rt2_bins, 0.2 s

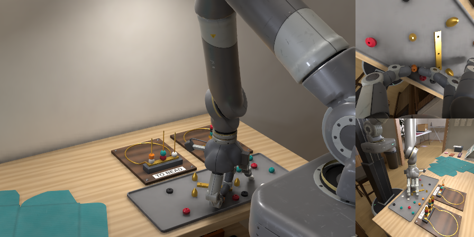R 493 -138 16, 2 -5 -100, 42 -91 6, 16, tips 0 -20 158, 30 125 157, 0 19 160, -30 125 157. Camera -307 724 782, 68 -60 -42, -65 -76 3

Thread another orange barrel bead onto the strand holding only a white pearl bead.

0 128 128 128 128 128 128 240 128 132 128 128 128 128 128 124 128 128 128 128
